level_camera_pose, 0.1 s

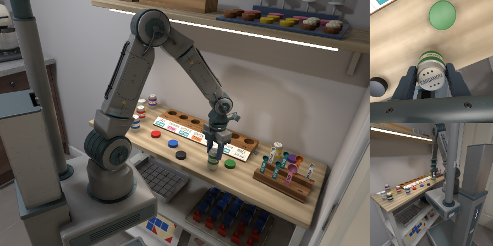R 152 628 845, 1 100 0, 59 -1 -80, 44. Base. Camera 1544, 3 50 86, 100 -6 0
R538657461501600500559499420044 B500500500

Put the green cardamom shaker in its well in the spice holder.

R541652467501600500561499421034
